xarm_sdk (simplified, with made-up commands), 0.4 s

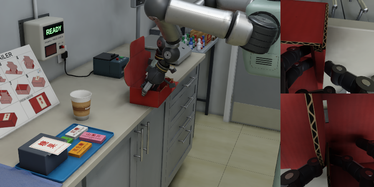R 596 -132 926, 21 2 -98, -4 100 1, 0, tips 0 -6 144, 23 52 146, 0 9 142, -23 37 147. L 550 86 964, 50 5 -87, -7 100 2, 13, tips 0 2 140, 23 -33 149, 0 -29 148, -23 22 97. Base. Camera -89 1514 1598, 39 -84 -37, -90 -43 2
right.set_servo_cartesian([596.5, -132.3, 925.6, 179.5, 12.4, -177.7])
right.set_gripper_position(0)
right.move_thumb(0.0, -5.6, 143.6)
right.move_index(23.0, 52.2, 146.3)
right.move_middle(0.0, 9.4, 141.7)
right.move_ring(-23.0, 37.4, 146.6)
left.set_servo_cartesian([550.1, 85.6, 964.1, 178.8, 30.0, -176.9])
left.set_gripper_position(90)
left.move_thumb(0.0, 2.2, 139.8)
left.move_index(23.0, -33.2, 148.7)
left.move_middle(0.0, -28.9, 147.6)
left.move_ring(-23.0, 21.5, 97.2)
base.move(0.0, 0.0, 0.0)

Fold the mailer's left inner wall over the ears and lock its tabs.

right.set_servo_cartesian([595.0, -133.2, 917.2, 180.8, 12.4, -177.2])
right.move_thumb(0.0, 7.5, 136.9)
right.move_index(23.0, 55.8, 146.9)
right.move_middle(0.0, -4.1, 136.1)
left.set_servo_cartesian([551.4, 80.6, 964.6, 178.9, 30.0, -176.8])
left.set_gripper_position(0)
left.move_thumb(0.0, -5.9, 136.7)
left.move_index(23.0, -25.6, 148.0)
left.move_middle(0.0, -23.2, 148.7)
left.move_ring(-23.0, 21.6, 97.8)
